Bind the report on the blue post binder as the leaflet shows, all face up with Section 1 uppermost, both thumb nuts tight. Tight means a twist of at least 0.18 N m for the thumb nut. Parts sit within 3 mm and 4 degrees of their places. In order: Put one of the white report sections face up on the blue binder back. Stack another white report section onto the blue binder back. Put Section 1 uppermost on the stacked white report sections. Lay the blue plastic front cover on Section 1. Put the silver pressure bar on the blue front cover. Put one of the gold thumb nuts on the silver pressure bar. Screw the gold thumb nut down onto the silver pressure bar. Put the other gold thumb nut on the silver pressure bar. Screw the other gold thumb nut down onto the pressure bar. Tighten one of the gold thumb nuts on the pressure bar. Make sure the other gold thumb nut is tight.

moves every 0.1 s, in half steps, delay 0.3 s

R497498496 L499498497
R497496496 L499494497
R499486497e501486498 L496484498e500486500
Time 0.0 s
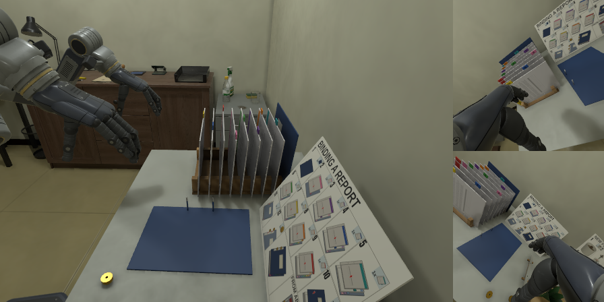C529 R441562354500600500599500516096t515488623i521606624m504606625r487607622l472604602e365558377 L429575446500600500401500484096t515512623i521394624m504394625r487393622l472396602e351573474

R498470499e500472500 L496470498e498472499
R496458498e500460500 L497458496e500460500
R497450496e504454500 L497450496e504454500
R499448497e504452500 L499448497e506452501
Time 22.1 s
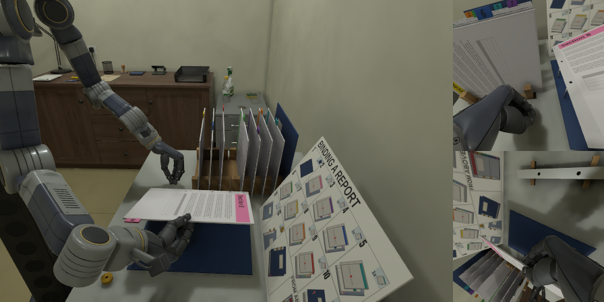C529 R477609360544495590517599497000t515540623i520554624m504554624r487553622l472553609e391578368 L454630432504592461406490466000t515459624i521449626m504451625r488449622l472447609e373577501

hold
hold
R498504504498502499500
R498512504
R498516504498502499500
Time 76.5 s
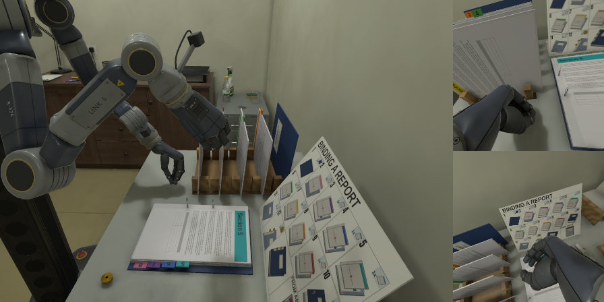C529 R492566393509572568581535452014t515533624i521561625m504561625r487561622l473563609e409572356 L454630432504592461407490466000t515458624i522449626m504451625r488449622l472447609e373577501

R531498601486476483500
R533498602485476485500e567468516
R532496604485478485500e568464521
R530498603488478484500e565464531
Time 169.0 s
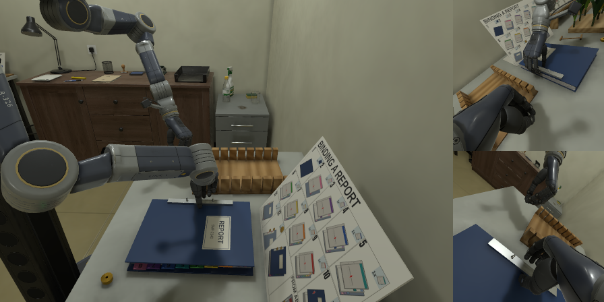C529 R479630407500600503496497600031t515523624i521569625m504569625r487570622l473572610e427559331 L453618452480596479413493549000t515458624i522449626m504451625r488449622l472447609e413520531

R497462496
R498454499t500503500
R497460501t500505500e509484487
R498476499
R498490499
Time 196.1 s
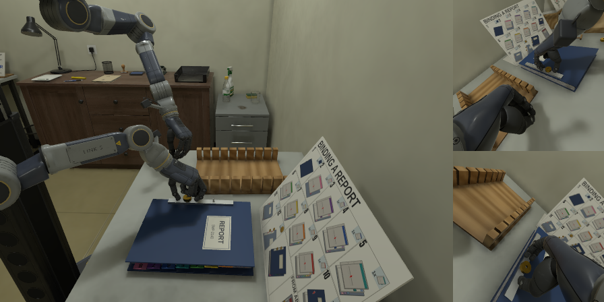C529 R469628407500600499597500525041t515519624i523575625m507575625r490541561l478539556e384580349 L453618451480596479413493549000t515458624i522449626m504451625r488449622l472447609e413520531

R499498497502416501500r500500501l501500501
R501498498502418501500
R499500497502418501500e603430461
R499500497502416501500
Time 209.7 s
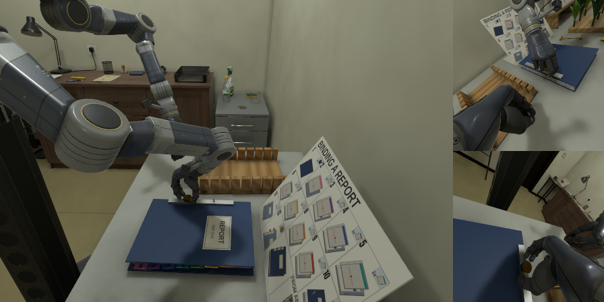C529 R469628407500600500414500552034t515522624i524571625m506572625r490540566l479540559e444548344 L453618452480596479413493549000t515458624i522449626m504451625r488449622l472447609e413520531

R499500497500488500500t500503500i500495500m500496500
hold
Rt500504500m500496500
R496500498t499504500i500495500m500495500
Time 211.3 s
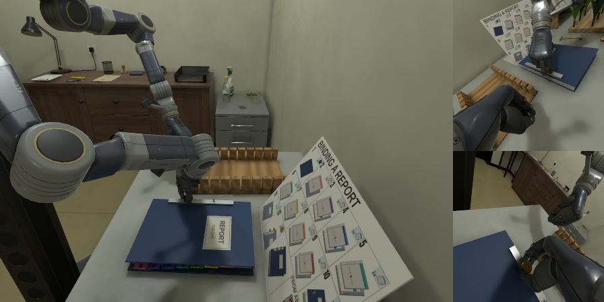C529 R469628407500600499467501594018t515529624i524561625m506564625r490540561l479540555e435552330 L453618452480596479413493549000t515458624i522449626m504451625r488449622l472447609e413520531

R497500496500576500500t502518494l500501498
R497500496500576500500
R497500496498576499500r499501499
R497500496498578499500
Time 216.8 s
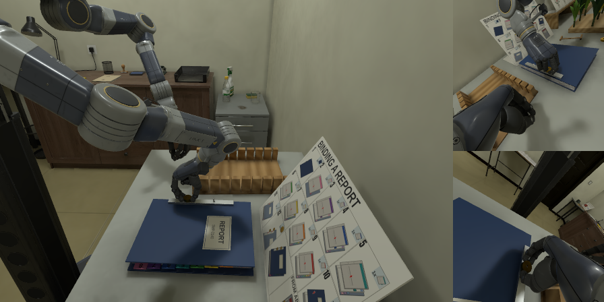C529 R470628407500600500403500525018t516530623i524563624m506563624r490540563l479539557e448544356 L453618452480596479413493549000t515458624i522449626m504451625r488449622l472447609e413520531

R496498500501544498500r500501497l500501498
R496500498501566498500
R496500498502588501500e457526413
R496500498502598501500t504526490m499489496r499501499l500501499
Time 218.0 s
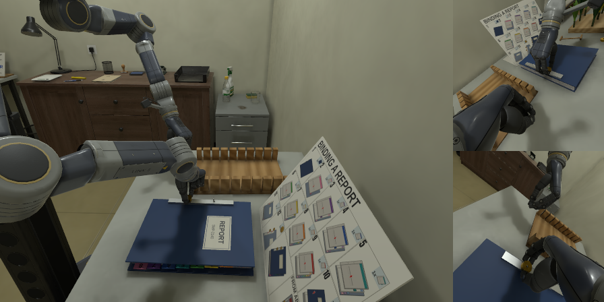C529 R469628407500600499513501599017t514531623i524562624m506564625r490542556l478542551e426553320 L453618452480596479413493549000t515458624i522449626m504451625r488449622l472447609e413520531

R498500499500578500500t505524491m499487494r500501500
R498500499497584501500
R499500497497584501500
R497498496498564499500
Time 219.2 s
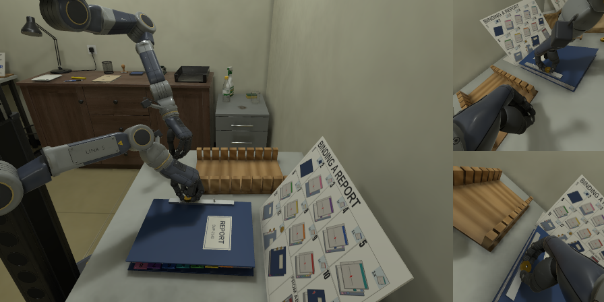C529 R469628407500600500600500497017t516531623i524563625m507564624r490543556l478542551e387580351 L453618452480596479413493549000t515458624i522449626m504451625r488449622l472447609e413520531

R496498495500512500500
hold
hold
R496500495499518502500
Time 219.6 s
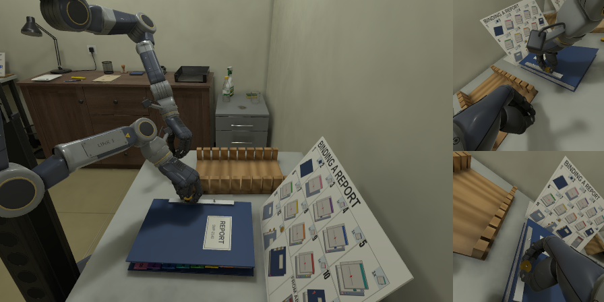C529 R469628407500600500597500475017t516531623i524563625m507564624r490543556l478542551e395579350 L453618452480596479413493549000t515458624i522449626m504451625r488449622l472447609e413520531

R496500495499538502500
R497500496500560500500i497486496m499488495
R497500496500580500500
R497500496499590502500
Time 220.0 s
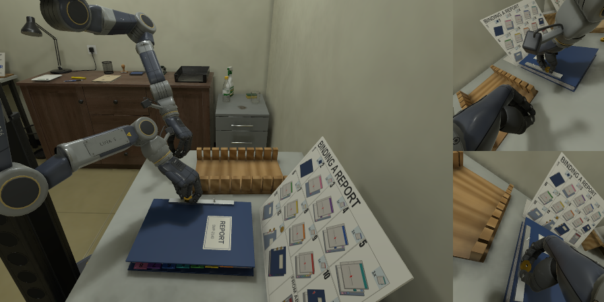C529 R469628407500600500595500468017t516531623i524563625m507563624r490543556l478542551e398578350 L453618452480596479413493549000t515458624i522449626m504451625r488449622l472447609e413520531

R496500495501588503500e567472561
R496498495501570503500
R494498494499548502500
R494498494499524502500
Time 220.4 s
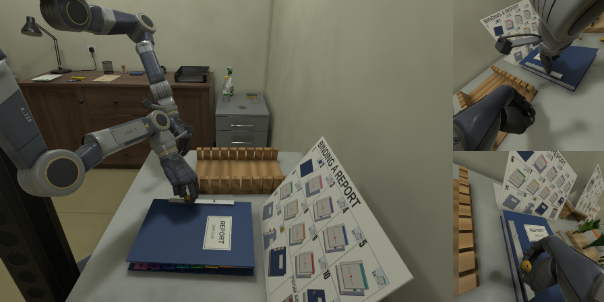C529 R470628407501600500563499422017t517531624i523563625m506563624r490543556l478542551e413574359 L453618452480596479413493549000t515458624i522449626m504451625r488449622l472447609e413520531

hold
hold
Rt501518494i499490497m500492497
Rt500506498i500497499m500497499
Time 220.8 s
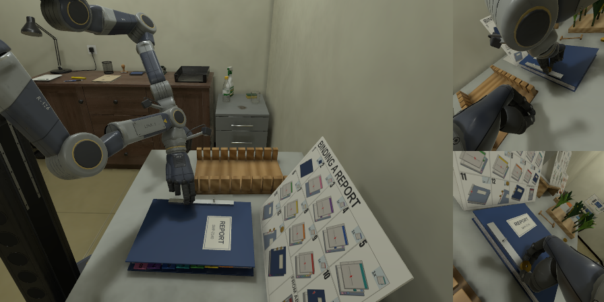C529 R469628407500600500530500404017t517531624i523563625m506563624r490543556l478542551e420571367 L453618452480596479413493549000t515458624i522449626m504451625r488449622l472447609e413520531

Rt500499500i500501500m500501500
Rt500498500i499502500m500502500
Rt500497500i499503500m500503500
Rt500497500i499504500m500504500
Rt499490500i500510500m500509500r500499502l501498502
Ri500508500r500498506l500499503
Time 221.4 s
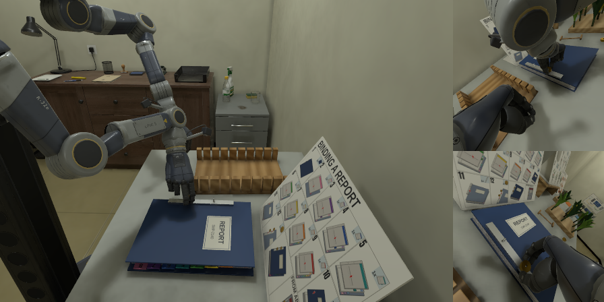C529 R469628407500600500529500404021t517529624i524565626m506565625r490543556l478542551e420571367 L453618452480596479413493549000t515458624i522449626m504451625r488449622l472447609e413520531

Rr500499504l501498505
Rm500502501l500499503
Rr500500502
Rl500500502
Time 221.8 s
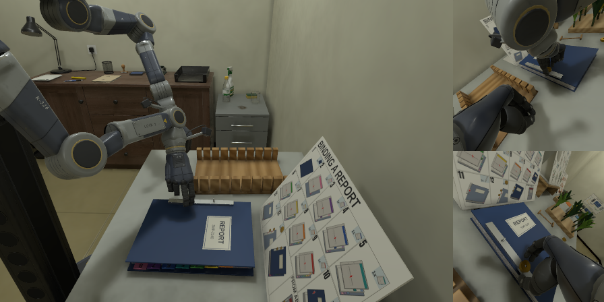C529 R469628407500600500529500404038t516520624i523574626m506573625r490542559l478541553e420571367 L453618452480596479413493549000t515458624i522449626m504451625r488449622l472447609e413520531

R498496499r500500502
R498480499r500500502
R499464497r500500502l500500502
R499460497r500500502
R498466499
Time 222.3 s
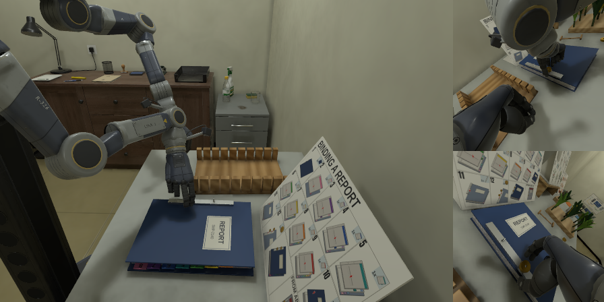C529 R469628407500600500529500404042t515518624i523575625m506575626r490541563l478540557e420571367 L453618452480596479413493549000t515458624i522449626m504451625r488449622l472447609e413520531

R498480499r500499501l501500501
hold
hold
hold
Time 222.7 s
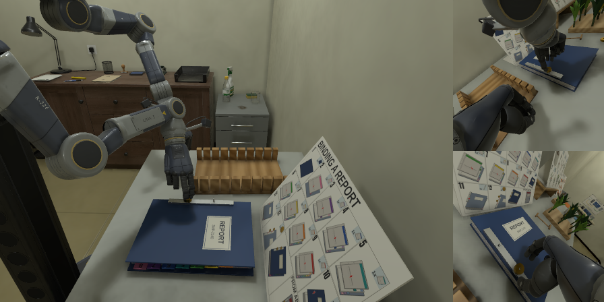C529 R469619407500600500530500404042t515518624i523575625m506575626r490541565l478540559e421570367 L453618452480596479413493549000t515458624i522449626m504451625r488449622l472447609e413520531

R490498476
R482496449501502498500
R474496422
R465494401500504500500e427530442
R460494389
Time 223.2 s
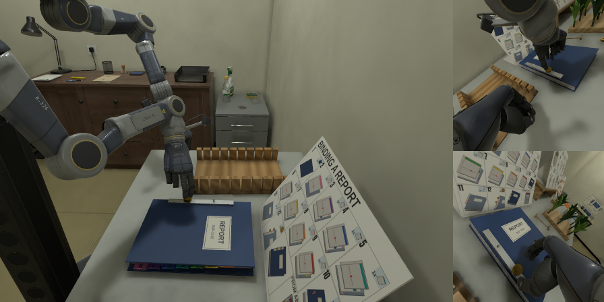C529 R468619405500600500529500404042t515518624i523575625m506575626r490540566l479539560e419571365 L453618452480596479413493549000t515458624i522449626m504451625r488449622l472447609e413520531

R458494381500504500500
R456492380
R458492381498504499500
R459492379
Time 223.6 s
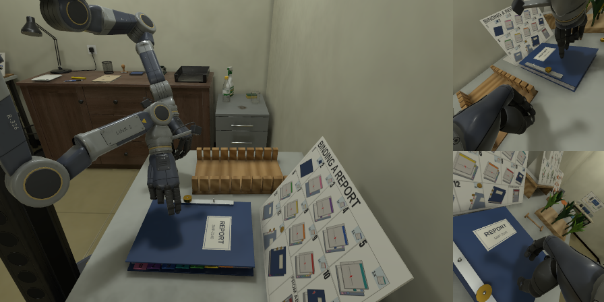C529 R462618384500600501527501404042t515518624i523575625m506575626r490540566l479539560e402578353 L453618452480596479413493549000t515458624i522449626m504451625r488449622l472447609e413520531

R458494377496504500500
R457494374496504500500
R458494377498504499500
R459500387
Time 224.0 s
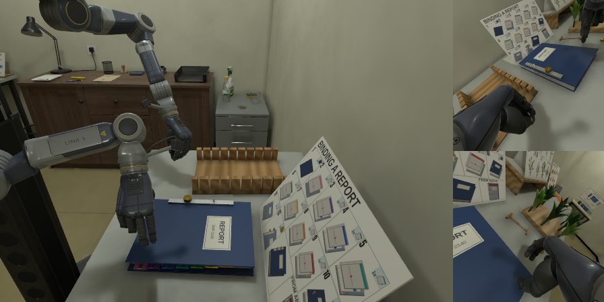C529 R451616355500600502524502403042t515518624i523575625m506575626r490540566l479539560e367578368 L453618452480596479413493549000t515458624i522449626m504451625r488449622l472447609e413520531

R465508401498502499500
R475526429
R485544457498502499500
R493550480
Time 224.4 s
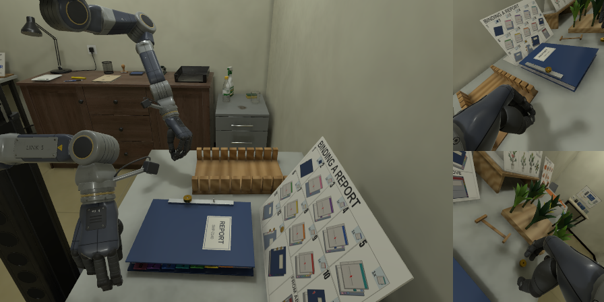C529 R444615332500600501522501402042t515518624i523575625m506575626r490540566l479539560e361575376 L453618452480596479413493549000t515458624i522449626m504451625r488449622l472447609e413520531

R498544492
R499526497
hold
hold
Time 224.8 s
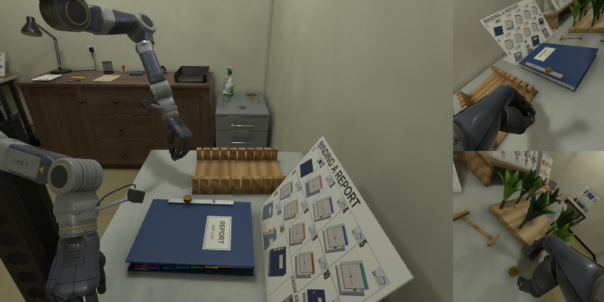C529 R440624321500600500520500402042t515518624i523575625m506575626r490540566l479539560e361575378 L453618452480596479413493549000t515458624i522449626m504451625r488449622l472447609e413520531

hold
hold
R498516499
R496532498
R496534498
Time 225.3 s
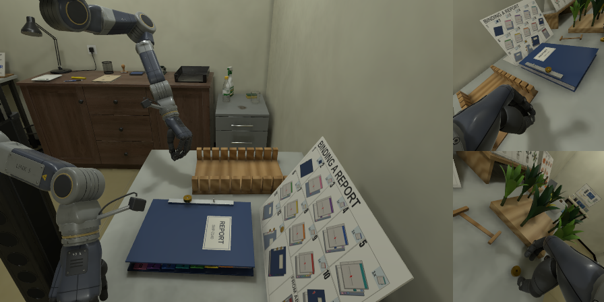C529 R440626321500600500520500402042t515518624i523575625m506575626r490540566l479539560e361575378 L453618452480596479413493549000t515458624i522449626m504451625r488449622l472447609e413520531

R496532498
R498528499
R498522499
R498520499
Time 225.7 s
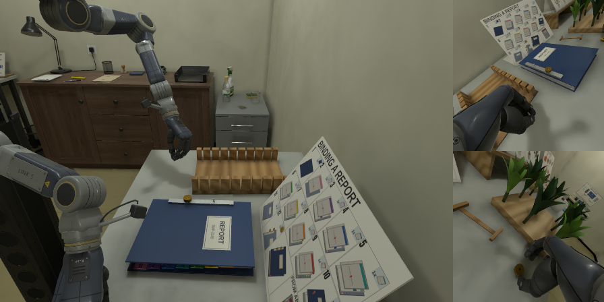C529 R440632321500600500520500402042t515518624i523575625m506575626r490540566l479539560e361575378 L453618452480596479413493549000t515458624i522449626m504451625r488449622l472447609e413520531

R498518499
R498510499
hold
hold
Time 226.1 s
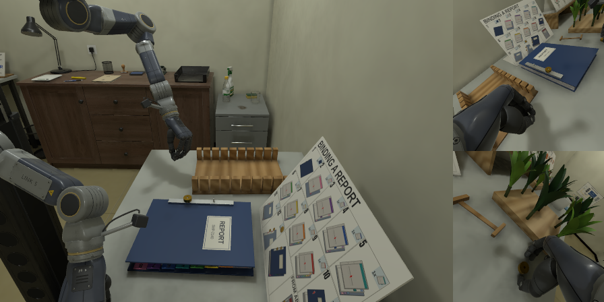C529 R440638321500600500521500402042t515518624i523575625m506575626r490540566l479539560e362575378 L453618452480596479413493549000t515458624i522449626m504451625r488449622l472447609e413520531

R498500499t500504501i501496500m500495500
Ri501495500m500494500
Rt499504500i500495500m500494500
Rt499505500i500495500m500494500
Rt500505500i500495500m500494500
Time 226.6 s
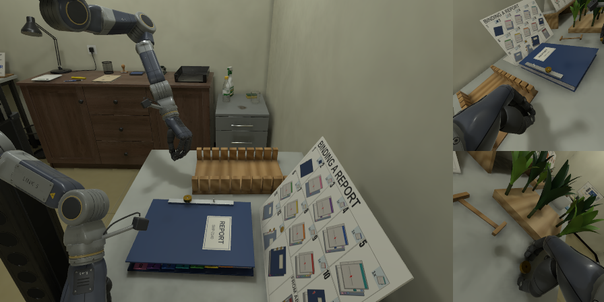C529 R440639321500600500520500402038t516520624i524573625m506572626r490540566l479539560e362575378 L453618452480596479413493549000t515458624i522449626m504451625r488449622l472447609e413520531

Rt500505500i500495500m500494500
Rt500505500i500494500m500494500
Rt500505500i500494500m500494500
Rt500500499i500494500m500499500
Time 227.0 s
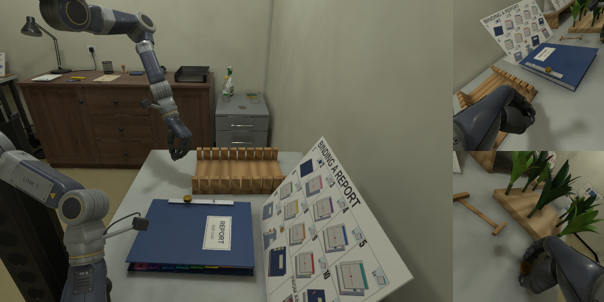C529 R440639321500600500520500402027t515525625i524567626m506565626r490540566l479539560e362575378 L453618452480596479413493549000t515458624i522449626m504451625r488449622l472447609e413520531

Rt500506498i499498499m500497498
Rt501513497i499496498m499495497r500500498l500500498
Rt502518496i499495498m499493497r500500497
Ri499493498r500500497l501500497
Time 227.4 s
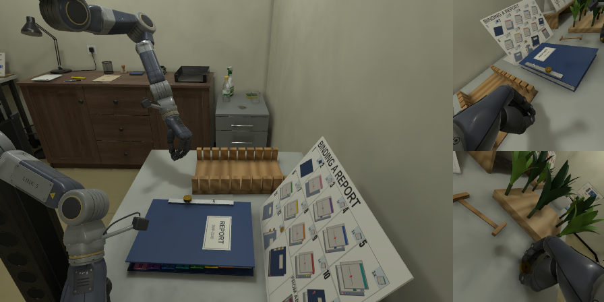C529 R440639321500600500520500402020t515526625i524562626m507561626r490540566l479539560e362575378 L453618452480596479413493549000t515458624i522449626m504451625r488449622l472447609e413520531

Ri498492498m500492497r500500497
Rr500500497l501500498
Rt501516495i498491497r500500497l500500498
Ri499491497r500500497l500500498
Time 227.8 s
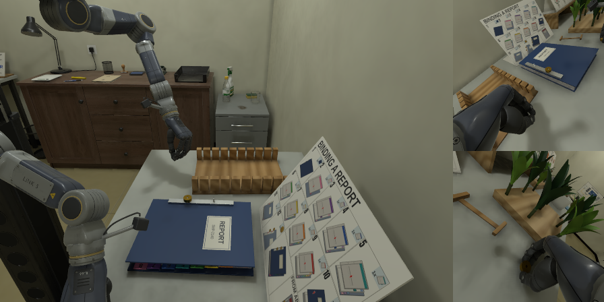C529 R440639321500600500520500402018t516529624i524562626m506561625r490540563l479540557e362575378 L453618452480596479413493549000t515458624i522449626m504451625r488449622l472447609e413520531

R498496499t500517495m500491496l500500498
R498480499r500501497l500501498
R500462504500498500500l500501498
R510462519500490500500
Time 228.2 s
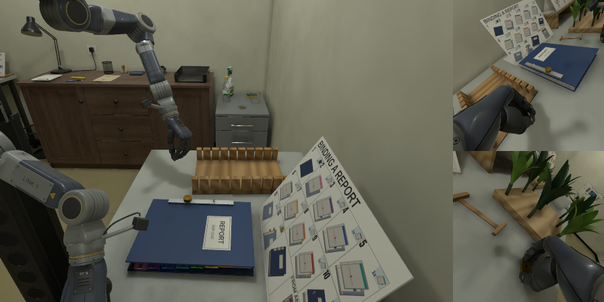C529 R440639321500600500520500402018t516529624i524562626m506561625r490540560l479540555e362575378 L453618452480596479413493549000t515458624i522449626m504451625r488449622l472447609e413520531

R520470534500482500500r499501499l500501499
R530478550500474500500
R536484563500468500500
R540486569500464500500r500502499l500501499
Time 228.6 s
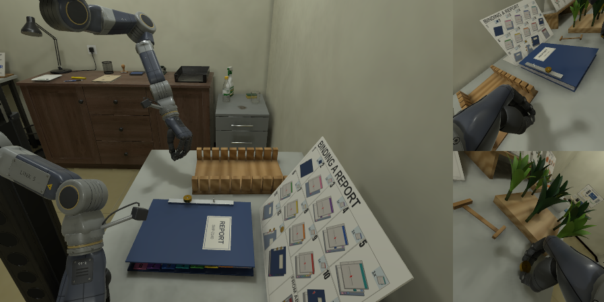C529 R441633323500600500524500403017t515529624i524562626m507561625r491541557l479541552e361575378 L453618452480596479413493549000t515458624i522449626m504451625r488449622l472447609e413520531

R540486569500464500500
R541486570500464500500
R541486570501464498500
R541488570503464499500
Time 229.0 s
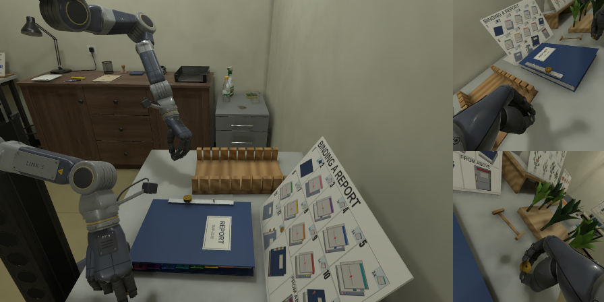C529 R449629336500600500546500411017t515529624i524562626m507561625r490542556l478542551e359574375 L453618452480596479413493549000t515458624i522449626m504451625r488449622l472447609e413520531

R540488569502464501500
R540486569500462500500
R539486571501462498500
R540486572501464498500
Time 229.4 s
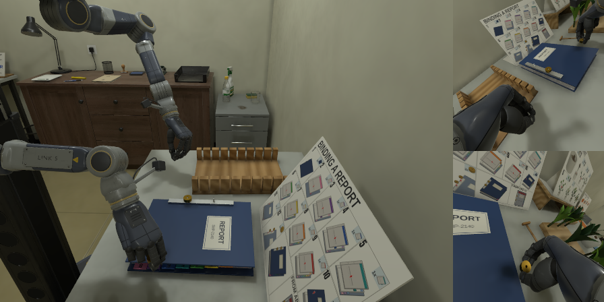C529 R458626352500600500569500427017t515529624i524562626m507561625r490543556l478542551e360576370 L453618452480596479413493549000t515458624i522449626m504451625r488449622l472447609e413520531

R541486570500464500500
R540486569502464501500
R540484569503464499500
R540484569501464498500
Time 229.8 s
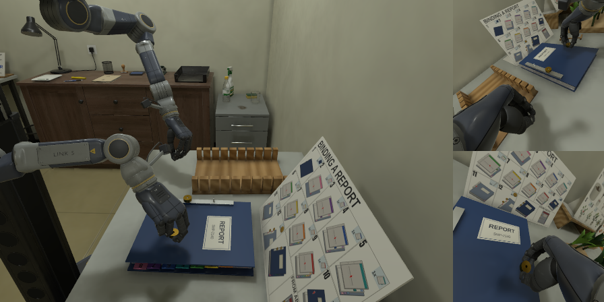C529 R468623368500600499586500450017t515529624i524562626m507561625r490543556l478542551e367579364 L453618452480596479413493549000t515458624i522449626m504451625r488449622l472447609e413520531

R540486569500464500500
R541486570502464501500
R541486568503464499500e577492476
R536488563501466498500
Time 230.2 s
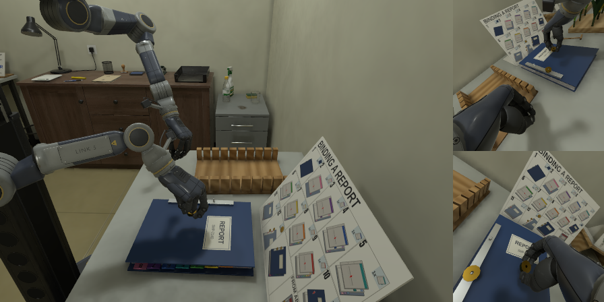C529 R477620384500600499597500476017t515529624i524562626m507561625r490543556l478542551e380580358 L453618452480596479413493549000t515458624i522449626m504451625r488449622l472447609e413520531

R532492554501470498500
R522506539503476499500
R511520522503484499500
R502526508501490498500
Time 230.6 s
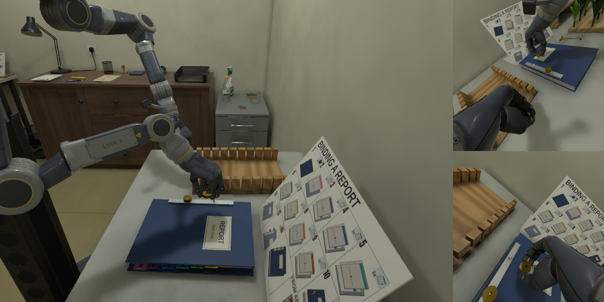C529 R486617400500600499600500503017t515529624i524562626m507561625r490543556l478542551e397579353 L453618452480596479413493549000t515458624i522449626m504451625r488449622l472447609e413520531

R499526502500492500500
R499518497
hold
hold
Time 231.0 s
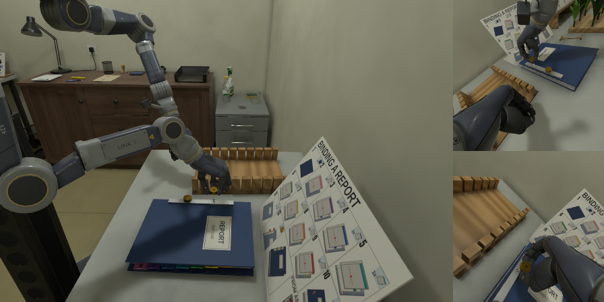C529 R490621406500600500599500517017t515529624i524562626m507561625r490543556l478542551e402578352 L453618452480596479413493549000t515458624i522449626m504451625r488449622l472447609e413520531

hold
R497500496
hold
R497500496
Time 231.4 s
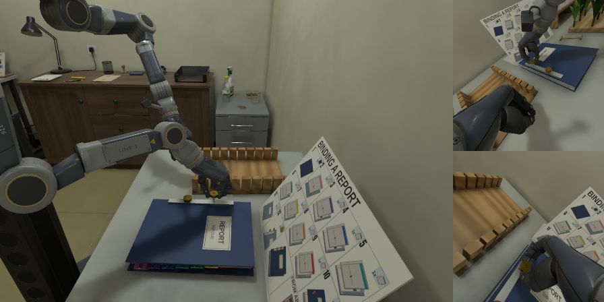C529 R490624406500600499598500519017t515529624i524562626m507561625r490543556l478542551e402578352 L453618452480596479413493549000t515458624i522449626m504451625r488449622l472447609e413520531

hold
hold
hold
R498502499
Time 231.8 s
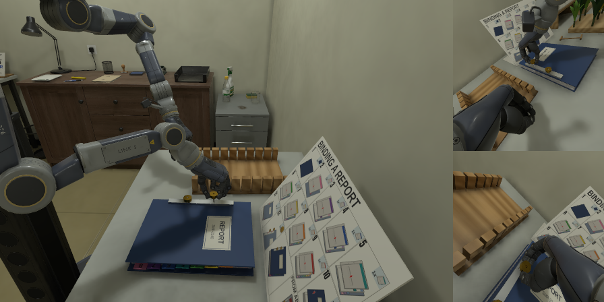C529 R490624405500600500598500519017t515529624i524562626m507561625r490543556l478542551e402578352 L453618452480596479413493549000t515458624i522449626m504451625r488449622l472447609e413520531

R498506499
R498508499
R498506499
R498504499
hold
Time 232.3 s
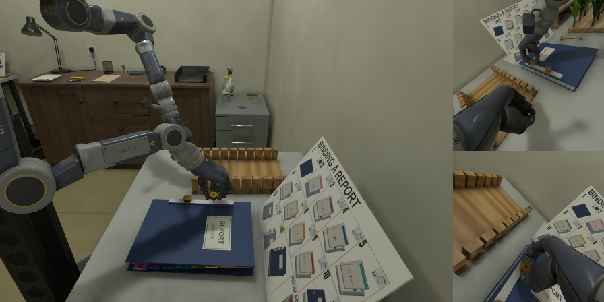C529 R490625406500600500598500519017t515529624i524562626m507561625r490543556l478542551e402578352 L453618452480596479413493549000t515458624i522449626m504451625r488449622l472447609e413520531

hold
hold
R498500499t501520494i498490496
R498504499
R498508499m499490496
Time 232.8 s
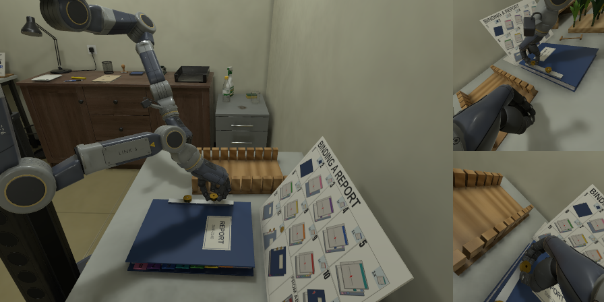C529 R490626406500600500598500519017t515529624i524562626m507561625r490543556l478542551e402578352 L453618452480596479413493549000t515458624i522449626m504451625r488449622l472447609e413520531

R498506499501502498500i498490497
R499504497501506498500
R499500497500514500500
R498500499500528500500
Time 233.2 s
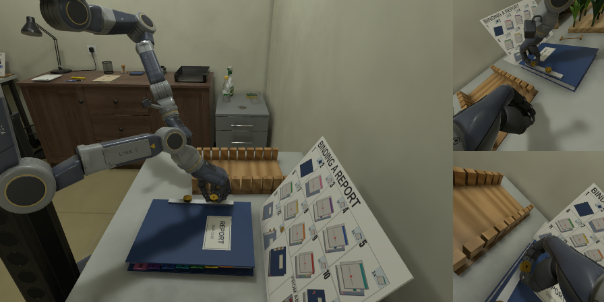C529 R490627406500600500598500519017t515529624i524562625m506560625r490543556l478542551e402578352 L453618452480596479413493549000t515458624i522449626m504451625r488449622l472447609e413520531

R498500499500544500500
R499500497500568500500
R499500497500588500500
R498500499500596500500
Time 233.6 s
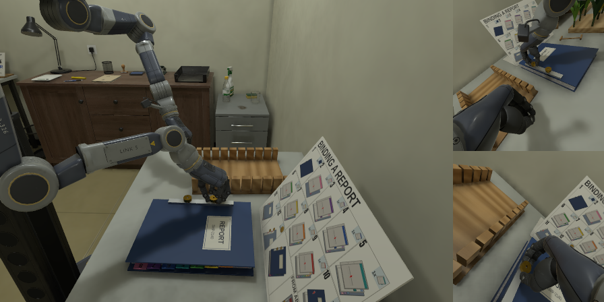C529 R490628406500600500600500502017t514528624i524561625m506560625r490543556l478542551e402578354 L453618452480596479413493549000t515458624i522449626m504451625r488449622l472447609e413520531

R501500498500598500500
R501500498500598500500e574458570
R501500498500594500500
R498498499500576500500t504521493m500491496
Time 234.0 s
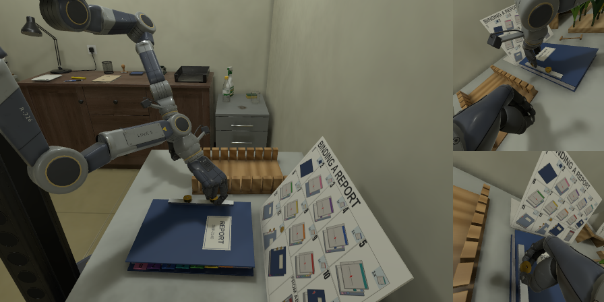C529 R490628406500600500580500440017t514528624i524561625m506560625r490543556l478542551e413575361 L453618452480596479413493549000t515458624i522449626m504451625r488449622l472447609e413520531

R498498499502556501500
R500500500502536501500
R500498500502520501500
Rt506521494m500489496
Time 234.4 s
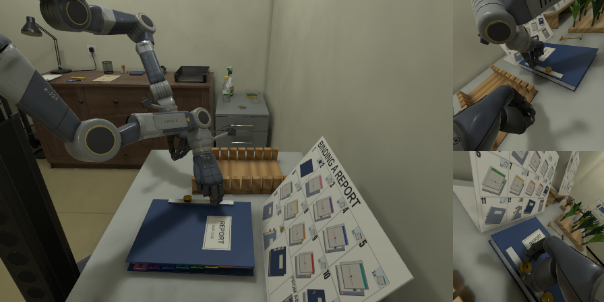C529 R490628406501600499529499404017t512528624i523561625m506561626r490543556l478542551e425566376 L453618452480596479413493549000t515458624i522449626m504451625r488449622l472447609e413520531

hold
hold
R500498500t502511498i499495499m499495498
Rt499500500i500499500m499500500
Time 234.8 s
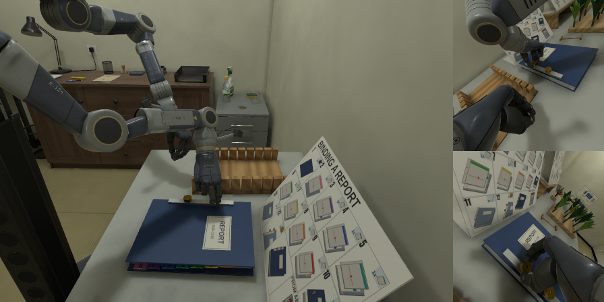C529 R489628406500600499516499401017t513529624i524561625m507561626r490543556l478542551e428562381 L453618452480596479413493549000t515458624i522449626m504451625r488449622l472447609e413520531

R500498500502494501500t499499500i500501500m500502500
R500498500500484500500t500497499i500502499m500503499
R498498499500470500500t500496499i500503499m500503499
R497500496502452501500t500493500i500508500m500509500r500499502l500499501
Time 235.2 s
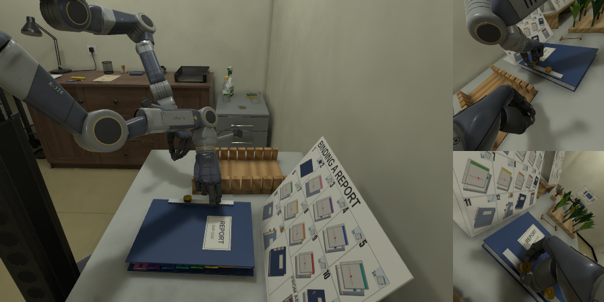C529 R490627406500600500516500401020t513527625i524562626m506562626r490543556l478542551e428562381 L453618452480596479413493549000t515458624i522449626m504451625r488449622l472447609e413520531

R499500497502428501500t501492500i500511500m500513499r500496504l501498505
R497500496500408500500t501495500m500509499r500499505l500499503
R496500498501398498500t501498500m500503500r500499503l501498505e437540420
R496500500501396498500r500501504l500500503
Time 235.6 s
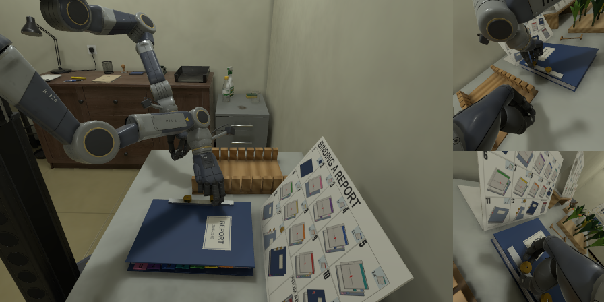C529 R490627406499600500545500411032t513522624i524569625m506570626r490542557l478542551e425567375 L453618452480596479413493549000t515458624i522449626m504451625r488449622l472447609e413520531

R496500498500400500500t501500500r500501504
R498500499500404500500r500501503l500500502
R500498500501410498500r500500502e460508465
R499498497503412499500
